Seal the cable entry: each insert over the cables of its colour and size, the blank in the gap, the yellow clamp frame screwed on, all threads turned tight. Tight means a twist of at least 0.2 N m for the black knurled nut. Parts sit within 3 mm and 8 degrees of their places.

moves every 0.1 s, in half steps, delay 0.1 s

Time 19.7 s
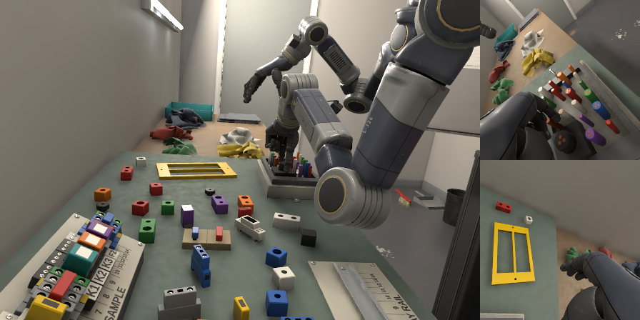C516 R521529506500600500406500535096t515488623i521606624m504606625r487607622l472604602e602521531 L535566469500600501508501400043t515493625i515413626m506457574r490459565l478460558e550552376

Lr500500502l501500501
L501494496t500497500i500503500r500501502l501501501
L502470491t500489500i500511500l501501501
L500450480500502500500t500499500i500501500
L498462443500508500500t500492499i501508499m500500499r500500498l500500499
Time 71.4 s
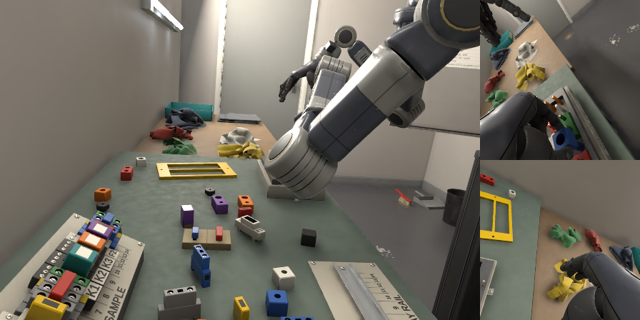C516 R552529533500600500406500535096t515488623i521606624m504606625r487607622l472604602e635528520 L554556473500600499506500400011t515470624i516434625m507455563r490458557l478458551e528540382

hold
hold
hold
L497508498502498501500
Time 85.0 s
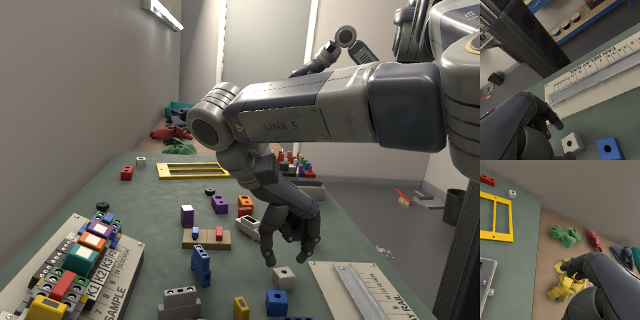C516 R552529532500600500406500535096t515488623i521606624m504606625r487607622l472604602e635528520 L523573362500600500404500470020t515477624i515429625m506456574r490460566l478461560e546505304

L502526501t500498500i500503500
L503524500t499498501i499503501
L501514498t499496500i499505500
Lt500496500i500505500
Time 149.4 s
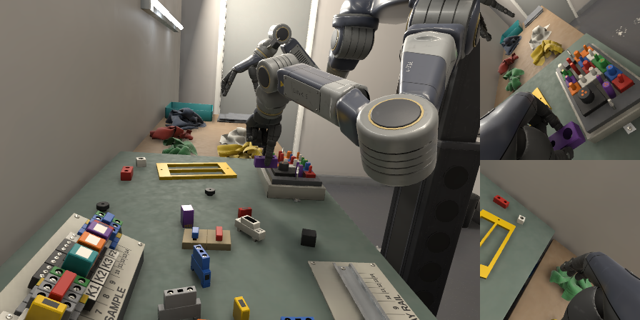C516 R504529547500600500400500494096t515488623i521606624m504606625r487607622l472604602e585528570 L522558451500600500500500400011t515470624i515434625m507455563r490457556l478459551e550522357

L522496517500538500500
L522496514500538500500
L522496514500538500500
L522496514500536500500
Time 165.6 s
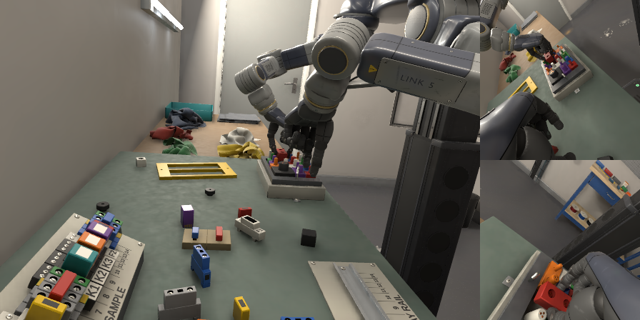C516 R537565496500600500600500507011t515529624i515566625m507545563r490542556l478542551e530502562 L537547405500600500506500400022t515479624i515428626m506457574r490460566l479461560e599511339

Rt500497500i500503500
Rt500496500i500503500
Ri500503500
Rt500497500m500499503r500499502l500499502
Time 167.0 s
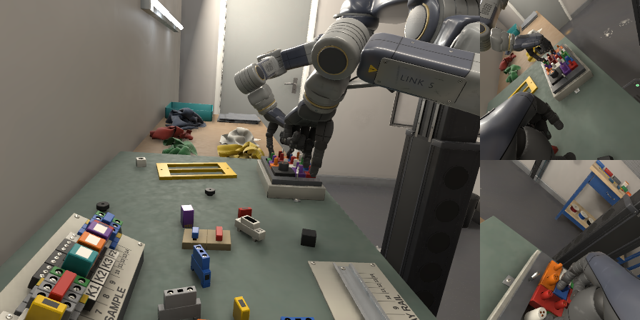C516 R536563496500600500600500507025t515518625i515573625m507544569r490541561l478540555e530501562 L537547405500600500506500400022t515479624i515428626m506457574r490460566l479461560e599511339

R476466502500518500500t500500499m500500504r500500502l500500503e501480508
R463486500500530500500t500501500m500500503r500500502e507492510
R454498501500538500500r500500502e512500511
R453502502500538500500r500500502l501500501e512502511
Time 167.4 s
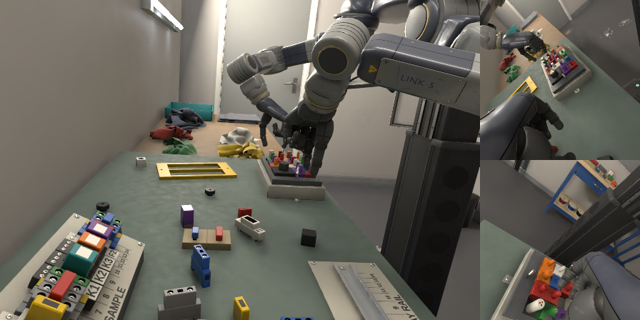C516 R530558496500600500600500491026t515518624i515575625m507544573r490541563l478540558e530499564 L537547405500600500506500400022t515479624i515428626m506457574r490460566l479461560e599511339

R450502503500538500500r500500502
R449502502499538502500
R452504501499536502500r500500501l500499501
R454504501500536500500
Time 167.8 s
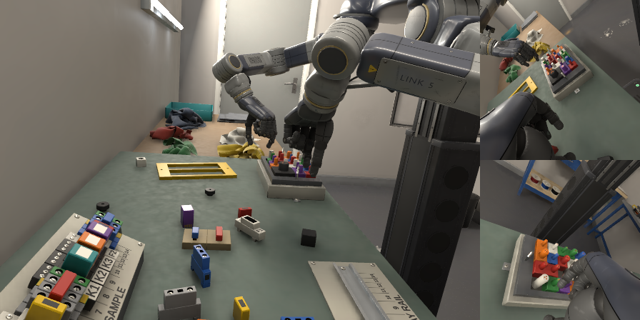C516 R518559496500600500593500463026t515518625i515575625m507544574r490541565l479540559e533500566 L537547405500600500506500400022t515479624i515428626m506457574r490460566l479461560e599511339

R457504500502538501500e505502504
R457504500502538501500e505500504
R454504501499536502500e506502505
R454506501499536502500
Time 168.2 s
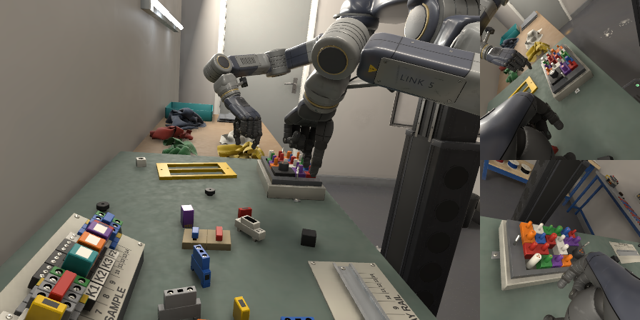C516 R507560497500600500576500435026t515518625i515575625m507544574r490540566l479539560e534501567 L537547405500600500506500400022t515479624i515428626m506457574r490460566l479461560e599511339

R454506501500538500500
R454504501500538500500
R454504501502536501500
R453506502502536501500e498500499
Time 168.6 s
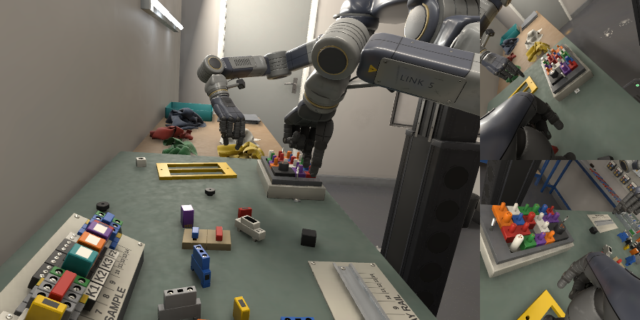C516 R496561497501600500555500417026t515518625i515575625m507544574r490540566l479539560e535503567 L537547405500600500506500400022t515479624i515428626m506457574r490460566l479461560e599511339

R454506501499538502500
R454504501499538502500
R454504501500536500500
R453506500502536501500e495498496
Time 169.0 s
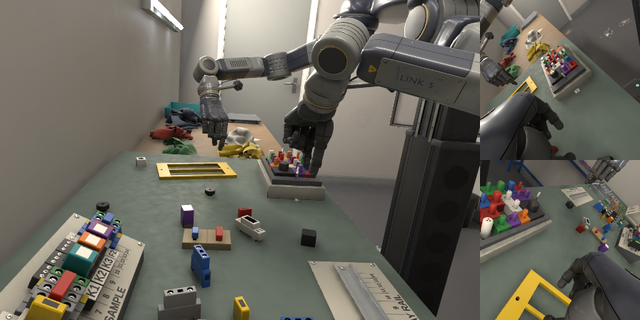C516 R485563497501600500529500404026t515518625i515575625m507544574r490540566l479539560e535504566 L537547405500600500506500400022t515479624i515428626m506457574r490460566l479461560e599511339

R453506500500536503500
R454504501499538502500
R454504501500538500500
R454504501502536501500
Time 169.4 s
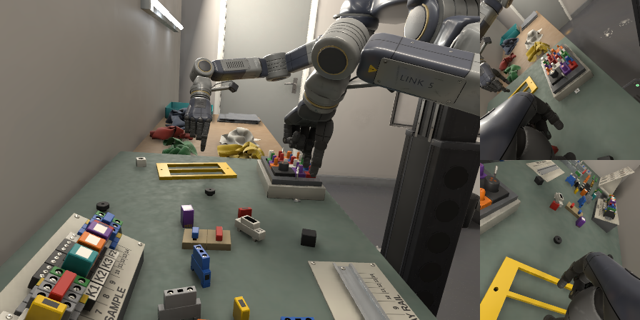C516 R475564497501600500501500400026t515518625i515575625m507544574r490540566l479539560e534504565 L537547405500600500506500400022t515479624i515428626m506457574r490460566l479461560e599511339

R452504501500536503500e492496494
R453504500499538502500e492494494
R454506501500538500500
R454506501500538500500
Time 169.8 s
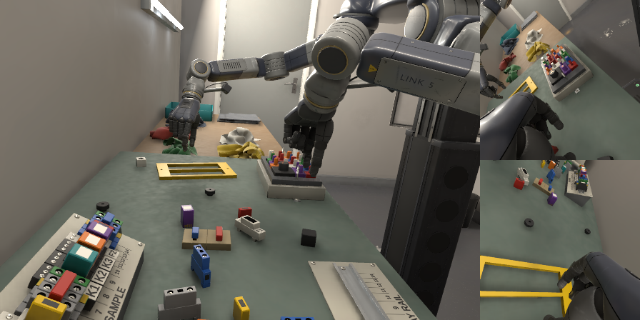C516 R465565497501600500476500403026t515518625i515575625m507544574r490540566l479539560e533504564 L537547405500600500506500400022t515479624i515428626m506457574r490460566l479461560e599511339

R453506502500538503500
R454504501500536503500
R454504501500536500500e482488487
R454504501500538500500
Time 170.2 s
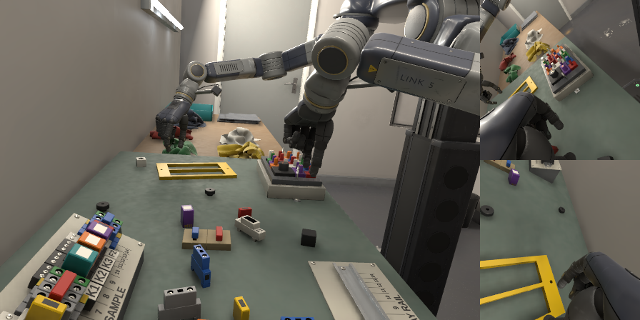C516 R453567498501600500447500415026t515518625i515575625m507544574r490540566l479539560e529502561 L537547405500600500506500400022t515479624i515428626m506457574r490460566l479461560e599511339

R453504500500538503500
R453504500500536503500
R453504502502536501500
R453504502500538500500e473480472
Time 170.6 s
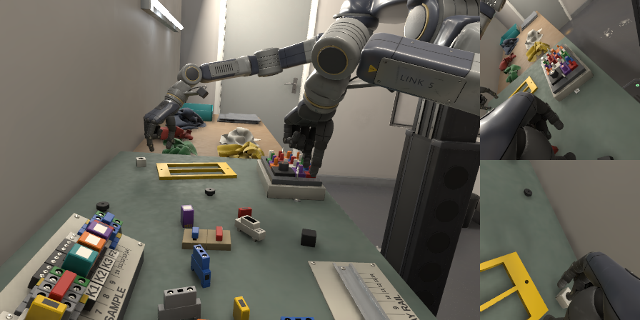C516 R442568498500600500426500433026t515518625i515575625m507544574r490540566l479539560e525500557 L537547405500600500506500400022t515479624i515428626m506457574r490460566l479461560e599511339

R454504501500538500500
R454504501502536501500
R463502500500530503500
R472500501499524502500
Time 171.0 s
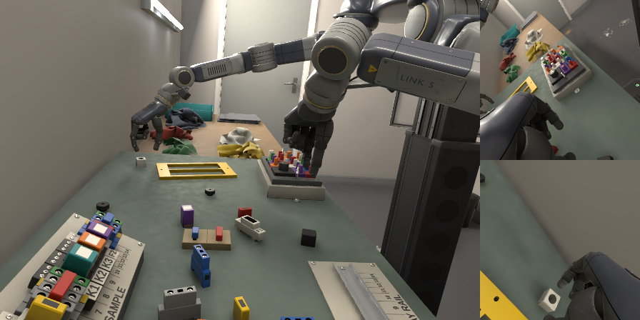C516 R433569498501600500412500453026t515518625i515575625m507544574r490540566l479539560e520497552 L537547405500600500506500400022t515479624i515428626m506457574r490460566l479461560e599511339

R486500502500514500500
hold
hold
hold
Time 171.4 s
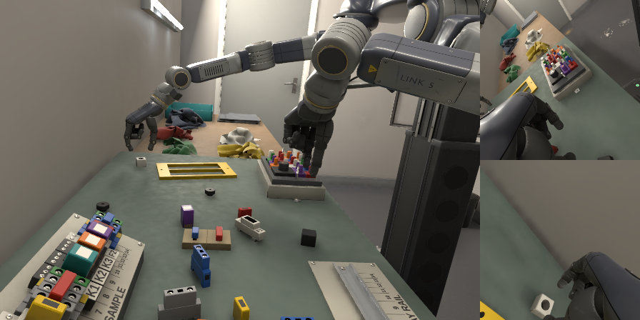C516 R430570498500600500408500460026t515518625i515575625m507544574r490540566l479539560e518496549 L537547405500600500506500400022t515479624i515428626m506457574r490460566l479461560e600511339

hold
R503514500t500504500i500497500
R503528500500502500500t500506499i501495499
R503532500t499503500i500497500
R503528500t500506499i501495499l500500499
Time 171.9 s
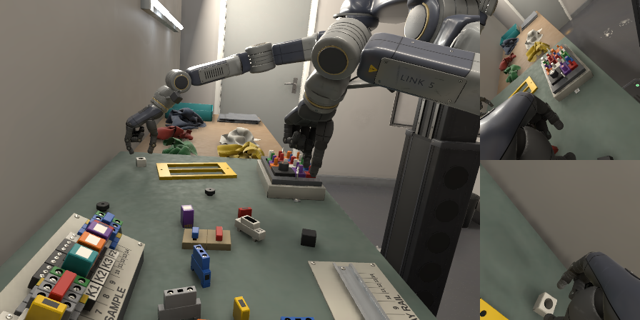C516 R430573498500600500408500461022t515521625i515573625m507544574r490540566l479539560e518498548 L537547405500600500506500400022t515479624i515428626m506457574r490460566l479461560e599511339

R502526501t500502500i500499500l501500500
R502522501t500504500i500497500
R504514501t500503501l500500501e498504493
Rt500503500
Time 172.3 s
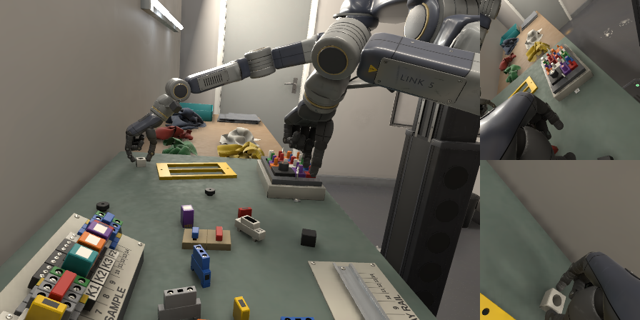C516 R430579498501600500408500461016t515526624i515569625m507544574r490540566l479539559e518502546 L537547405500600500506500400022t515479624i515428626m506457574r490460566l479461560e599511339

Rt500504500i500497500
R502494501t500505500
R502470501t500501500i499500500
R510448500500498500500t501509497i501492498m500500499r500500499l501500498
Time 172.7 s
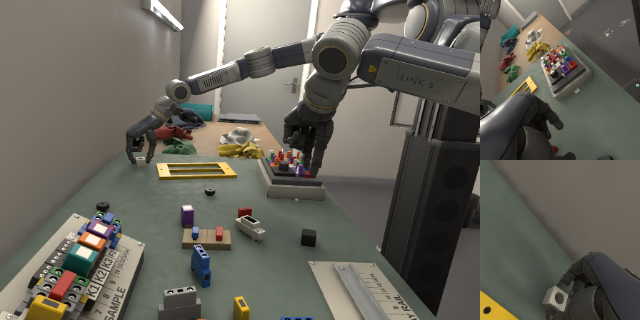C516 R431579498500600500408500461012t515528625i515568625m507544574r490540566l478539560e518501546 L537547405500600500506500400022t515479624i515428626m506457574r490460566l479461560e599511339

R539446502500488500500t501516495i502484496m500500497r500500497l501500497
R569458502500476500500t501520493i503480494e531478558
R589472504500468500500m500500497r500500497l501500497e542486564
R599482504500464500500t502520493i503480493m500500497r500500497e548490563
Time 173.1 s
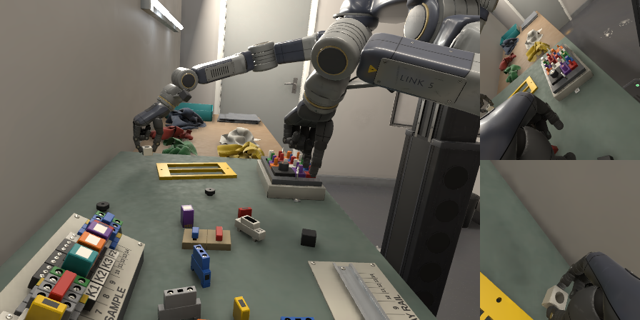C516 R440568498500600500413500450010t515530624i515567625m507544571r491540563l479539557e524495558 L537547405500600500506500400022t515479624i515428626m506457574r490460566l479461560e600511339

R600486503498464499500m500500497l501500497e550496557
R602486501498464499500m500500497r499500497e552500551
R602486501498464499500m500500497l500500498
R603486502500464497500m500500497r500501497l500500498
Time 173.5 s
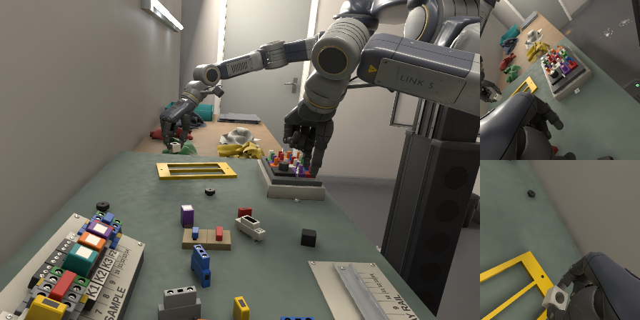C516 R462565498499600500430500429010t515531624i515567625m507544568r490540560l480539554e536494570 L537547405500600500506500400022t515479624i515428626m506457574r490460566l479461560e599511339

R602486501500464497500e552502537
R602486501500464500500m500500497r500501498l500501498e552496534
R602486501500462500500e553502530
R602486501500462497500e551502526
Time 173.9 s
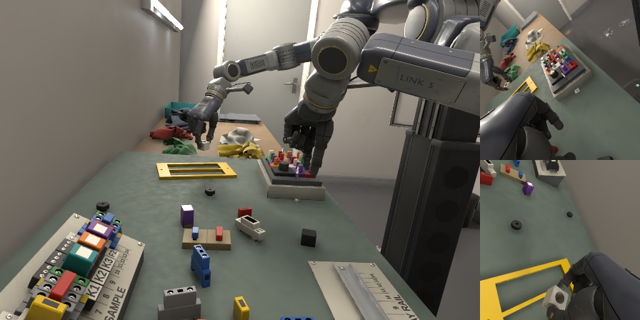C516 R484562499499600500451500413010t515531624i515567625m507544564r490541557l479540552e548494578 L537547405500600500506500400022t515479624i515428626m506457574r490460566l479461560e599511339

R602486501500464497500m500501499r499501499l500501499e549500522
R600486503500464497500e549496522
R600484503498464499500e550494520
R600484503500464500500r500501499l500501500
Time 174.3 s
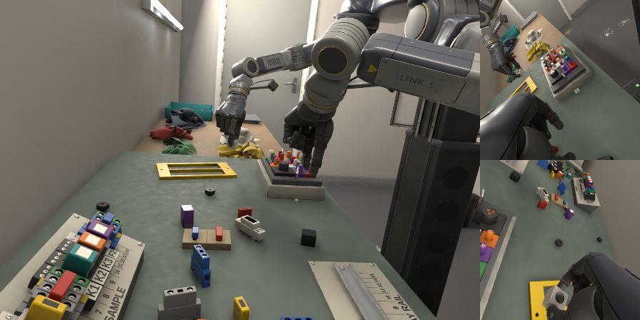C516 R505559499500600500476500403010t515531624i515567625m507545563r490542556l478541551e560493583 L537547405500600500506500400022t515479624i515428626m506457574r490460566l479461560e599511339

R599486501501464498500
R592488501500466497500
R572496501498474499500e531492508
R549504502500484500500e518494503
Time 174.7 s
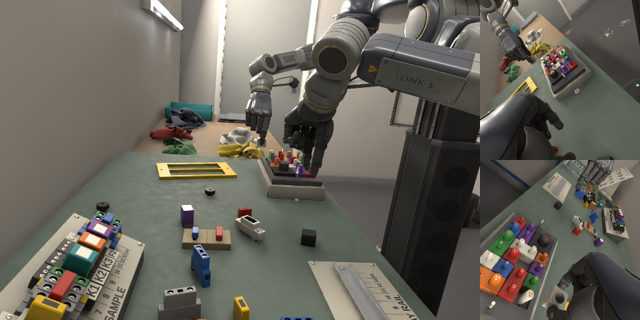C516 R525556499500600500502500400010t515531624i515567625m507545563r490543556l478542551e569492585 L537547405500600500506500400022t515479624i515428626m506457574r490460566l479461560e599511339

R524504501501492498500
hold
hold
hold
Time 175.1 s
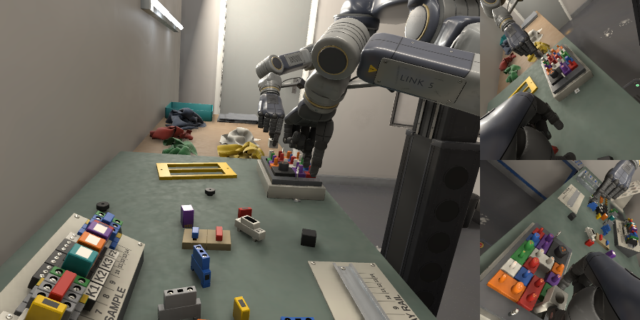C516 R530557499500600500507500400010t515531624i515567625m507545563r490543556l478542551e570492585 L537547405500600500506500400022t515479624i515428626m506457574r490460566l479461560e599511339

hold
R502506504500498500500
R501514506500496500500
R502518504
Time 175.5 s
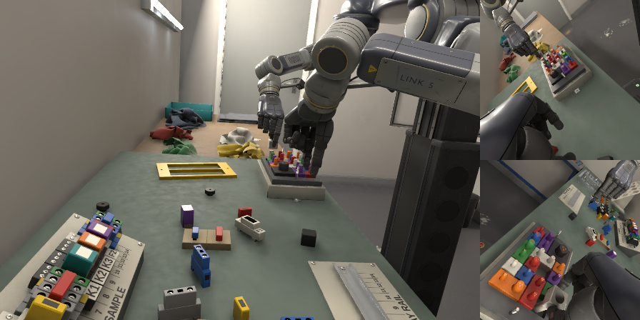C516 R530559500500600500509500400010t515531624i515567625m507545563r490543556l478542551e570493585 L537547405500600500506500400022t515479624i515428626m506457574r490460566l479461560e599511339

R502518501t501515496i502485496
R502512501t500505499i501495499
Rt500499500i500501500
R502500501t500498500i500502500
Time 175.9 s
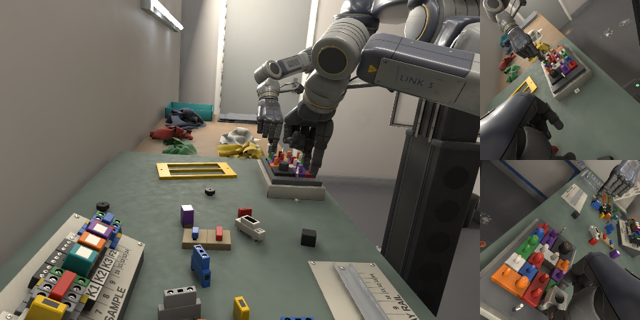C516 R530561500500600500509500400011t515530624i515568625m507545563r490543556l478542551e570494585 L537547405500600500506500400022t515479624i515428626m506457574r490460566l479461560e599511339

Rt500497500i500503500
Rt500496500i500503500
Ri500503500
Rt500495500i500501500m500499505r500498503l500499501
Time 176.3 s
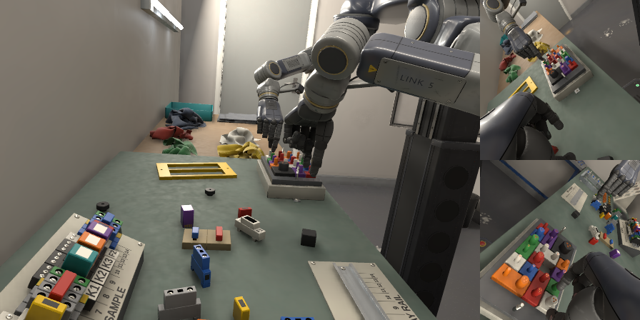C516 R530561500500600500509500400017t515526624i515572625m507545563r490543556l478542551e570494585 L537547405500600500506500400022t515479624i515428626m506457574r490460566l479461560e599511339

Rm500499506r500498506l501498505
Rm499500507r500499505l500499504
Rt500498500m499500506r500500503l500499503
Rm499500505r500500502l500500502
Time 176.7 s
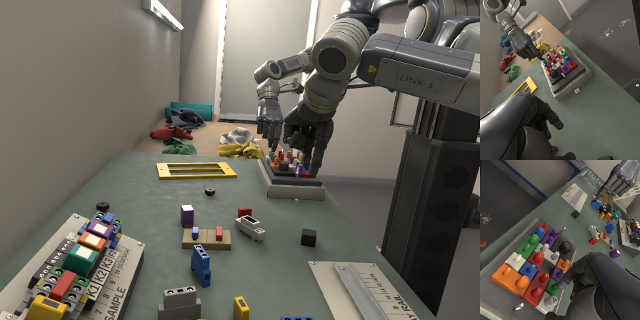C516 R530561500500600500509500400021t515522624i515572625m506544570r490541561l478540555e570494585 L537547405500600500506500400022t515479624i515428626m506457574r490460566l479461560e599511339

Rm500500502r500500502
Rm500500502r500500502l501500502
Rr500500502
R502498497t501497500i500503500m500500502r500500502l501500502 L501500496
R504486481r500500502 L489498474
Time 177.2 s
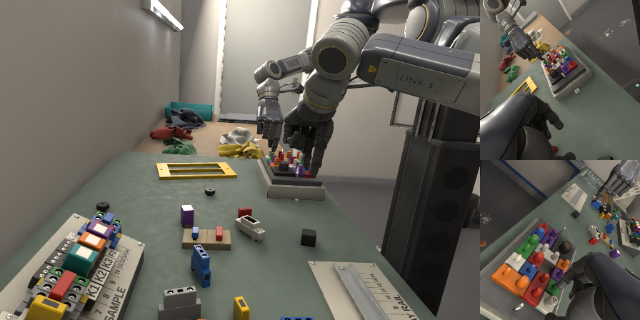C516 R530561500500600500509500400021t515521624i515572625m506543573r490541564l478540557e570494585 L537547405500600500506500400022t515479624i515428626m506457574r490460566l479461560e599511339

R506476459499504502500l500500502 L476498449
R507484428500506500500t500499500r500499501e435496484 L464500428e493484492
R509494404500508500500e401504469 L456500415e487482490
R511498396500508500500 L453500410e480484490
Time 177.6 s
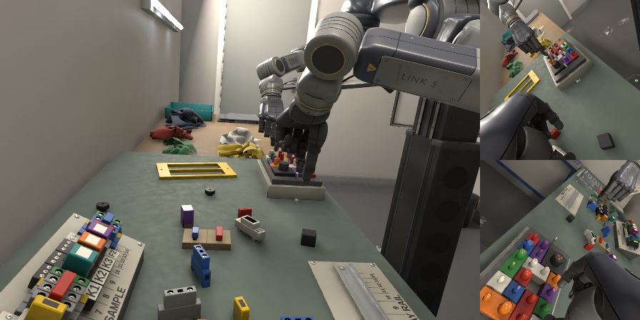C516 R531558485500600500505500400025t515519624i515575625m506543574r490540566l478539560e556494581 L530547390500600500506500400022t515479624i515428626m506457574r490460566l479461560e598508338

R511500396500510500500 L454498408e474484491
R512498397499510502500 L455498409e470482490
R512500397499510502500 L457498413e464482491
R512502397499510502500 L464498428e466484492
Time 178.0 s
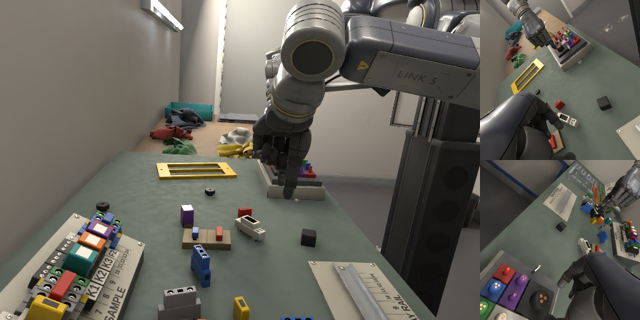C516 R532558462500600501499501400026t515519624i515575625m506544574r490540566l478540560e533501566 L519547370500600500506500400022t515479624i515428626m506457574r490460566l479461560e592505336

R512506397500508500500 L472498447e472486494
R511512398498508499500 L488500473
R511516398497510500500 L498498493
R513516400499510502500 L503498502
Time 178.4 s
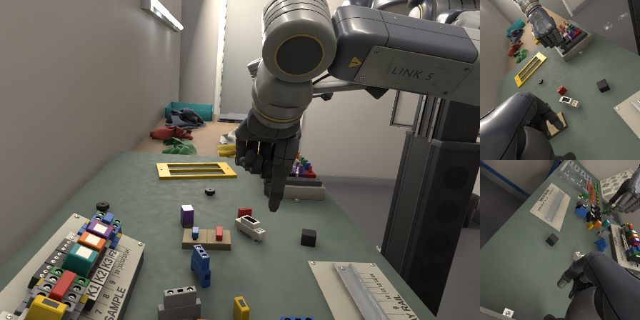C516 R534561439501600500492500400026t515519624i515575625m506544574r490540566l478540560e520511542 L515547363500600500506500400022t515479624i515428626m506457574r490460566l479461560e588503335

R511518401499508502500
R511518401499508502500
R510518400499510502500e493518392
R510520400499510502500e499508394
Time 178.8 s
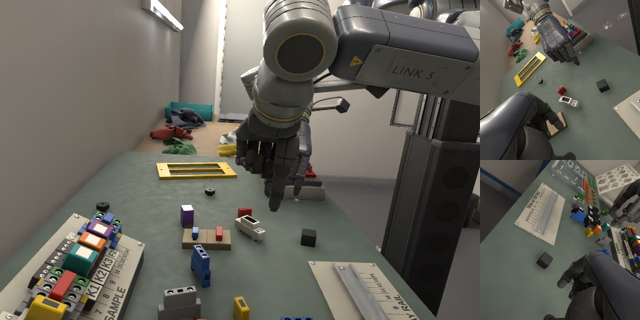C516 R536565417500600501485501401026t515519624i515575625m506544574r490540566l478540560e516518518 L515547363500600500506500400022t515479624i515428626m506457574r490460566l479461560e588503335

R509518404499508502500e504504401
R507514420497506500500e508504419
R506510439497506500500e509502442
R503504470
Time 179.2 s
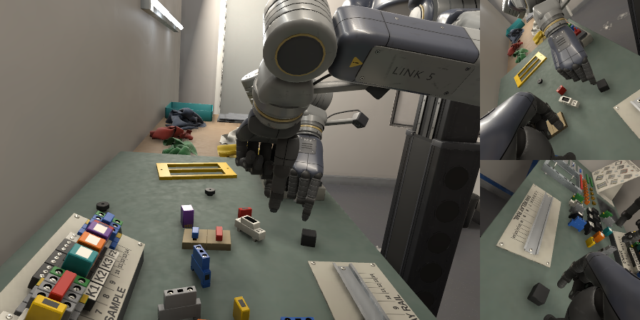C516 R538568399501600500480501402026t515519624i515575625m506544574r490540566l478540560e518518499 L515547363500600500506500400022t515479624i515428626m506457574r490460566l479461560e588503335

R500500493
hold
hold
hold
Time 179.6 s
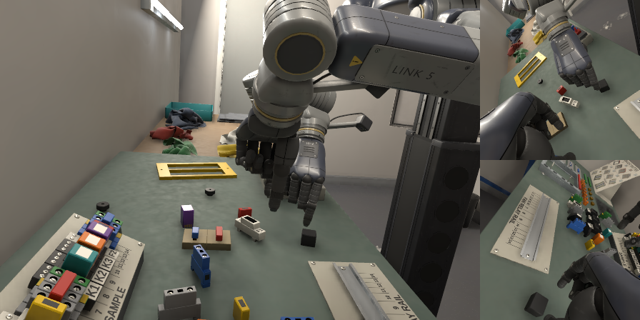C516 R538569397500600500480500402026t515519624i515575625m506544574r490540566l478540560e518518498 L515547363500600500506500400022t515479624i515428626m506457574r490460566l479461560e588503335

hold
R502514504t500503500i500498500
R501530506t500509499i501492499m500500498r500501498l501500498
R501532506500498500500t500502500i500499500m500500499r500501500l501500500
R500528503t500507499i500493499m500500498r500500499l500500499
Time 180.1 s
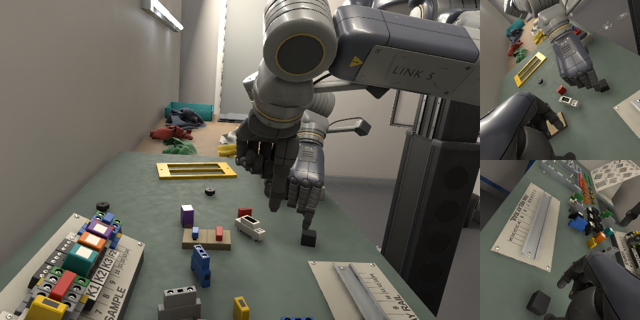C516 R538573398500600500480500402019t515523624i516571625m506543573r490540565l479540559e519521499 L515547363500600500506500400022t515479624i515428626m506457574r490460566l479461560e588503335

R500526503t500500501i500499501m500500501r500500501l500499501
R503524502t500502501i500497501
R503514502t500502501i500497501r500500501
Rt500504500i500495500
